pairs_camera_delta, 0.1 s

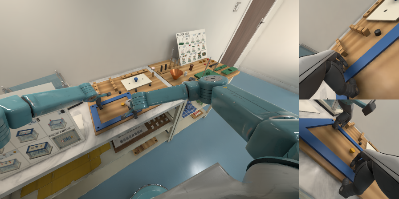R -105 84 608, 0 69 72, -52 -62 59, 27, tips 16 18 106, 16 75 108, 6 43 74. L -323 35 656, 0 70 72, 52 61 -60, 26, tips 16 -19 107, 16 -76 108, 6 -44 74. Base. Head -22 46. Camera 505, 0 -70 -72

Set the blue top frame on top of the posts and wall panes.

R: position x=+0 y=+2 z=+2 grip=-1 thumb thumb_x=+0 thumb_y=+1 thumb_z=+0 index index_x=+0 index_y=-2 index_z=+0 middle middle_x=+0 middle_y=+0 middle_z=+0 | L: position x=+0 y=+2 z=+2 rotation rx=+0.0 ry=-0.2 rz=+0.2 grip=-1 thumb thumb_x=+0 thumb_y=-1 thumb_z=+0 index index_x=+0 index_y=+1 index_z=+0 middle middle_x=+0 middle_y=+0 middle_z=+0 | base forward=+0 left=+0 turn_left=+0.0
